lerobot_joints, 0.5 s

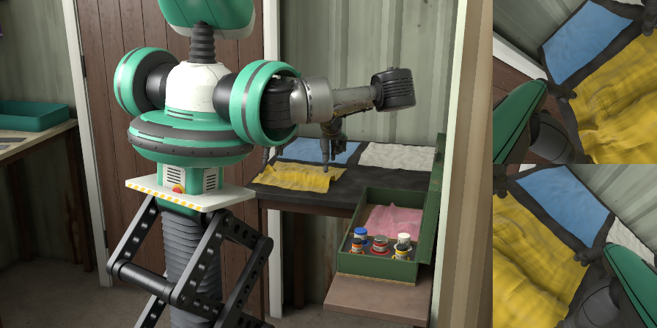R joints 102 40 -115 107 -128 44 -118, 525 -64 841, 0 0 -100, 90 43 0, 96, tips 15 -11 123, 24 105 125, 6 105 125, -10 40 66, -22 39 60. L joints 73 46 -85 122 31 -88 91, 464 113 843, 0 0 -100, -97 -24 0, 96, tips 15 11 123, 24 -102 126, 7 -106 126, -10 -40 66, -21 -39 59. Torso joints 238. Base. Camera -979 -1004 1487, 72 61 -34, 64 -77 -3
{"right_j1.pos": 101.8, "right_j2.pos": 40.1, "right_j3.pos": -114.8, "right_j4.pos": 106.7, "right_j5.pos": -128.1, "right_j6.pos": 44.0, "right_j7.pos": -118.3, "right_grip.pos": 100, "right_thumb_x.pos": 15.2, "right_thumb_y.pos": -10.9, "right_thumb_z.pos": 123.2, "right_index_x.pos": 24.2, "right_index_y.pos": 105.0, "right_index_z.pos": 124.6, "right_middle_x.pos": 6.5, "right_middle_y.pos": 105.2, "right_middle_z.pos": 125.3, "right_ring_x.pos": -9.7, "right_ring_y.pos": 40.2, "right_ring_z.pos": 65.8, "right_little_x.pos": -21.6, "right_little_y.pos": 38.9, "right_little_z.pos": 59.9, "left_j1.pos": 72.5, "left_j2.pos": 46.4, "left_j3.pos": -85.5, "left_j4.pos": 122.3, "left_j5.pos": 31.0, "left_j6.pos": -87.7, "left_j7.pos": 90.8, "left_grip.pos": 100, "left_thumb_x.pos": 15.0, "left_thumb_y.pos": 11.1, "left_thumb_z.pos": 123.4, "left_index_x.pos": 23.8, "left_index_y.pos": -102.0, "left_index_z.pos": 125.6, "left_middle_x.pos": 6.5, "left_middle_y.pos": -105.7, "left_middle_z.pos": 125.9, "left_ring_x.pos": -9.6, "left_ring_y.pos": -39.7, "left_ring_z.pos": 65.5, "left_little_x.pos": -20.9, "left_little_y.pos": -38.9, "left_little_z.pos": 59.3, "t1.pos": 237.5, "forward.pos": 0.0, "left.pos": 0.0, "turn_left.pos": 0.0}

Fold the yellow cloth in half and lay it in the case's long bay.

{"right_j1.pos": 98.9, "right_j2.pos": 37.7, "right_j3.pos": -115.4, "right_j4.pos": 102.8, "right_j5.pos": -129.2, "right_j6.pos": 42.3, "right_j7.pos": -118.2, "right_grip.pos": 100, "right_thumb_x.pos": 15.3, "right_thumb_y.pos": -12.1, "right_thumb_z.pos": 123.0, "right_index_x.pos": 24.1, "right_index_y.pos": 105.6, "right_index_z.pos": 124.6, "right_middle_x.pos": 6.4, "right_middle_y.pos": 106.7, "right_middle_z.pos": 125.1, "right_ring_x.pos": -10.4, "right_ring_y.pos": 40.0, "right_ring_z.pos": 66.3, "right_little_x.pos": -21.4, "right_little_y.pos": 38.9, "right_little_z.pos": 60.0, "left_j1.pos": 70.6, "left_j2.pos": 45.6, "left_j3.pos": -86.7, "left_j4.pos": 118.2, "left_j5.pos": 29.7, "left_j6.pos": -83.9, "left_j7.pos": 90.5, "left_grip.pos": 100, "left_thumb_x.pos": 15.1, "left_thumb_y.pos": 11.9, "left_thumb_z.pos": 123.4, "left_index_x.pos": 23.9, "left_index_y.pos": -105.8, "left_index_z.pos": 123.9, "left_middle_x.pos": 6.4, "left_middle_y.pos": -106.8, "left_middle_z.pos": 125.7, "left_ring_x.pos": -9.6, "left_ring_y.pos": -39.7, "left_ring_z.pos": 64.9, "left_little_x.pos": -20.6, "left_little_y.pos": -39.0, "left_little_z.pos": 59.5, "t1.pos": 236.2, "forward.pos": 0.0, "left.pos": 0.0, "turn_left.pos": 0.0}
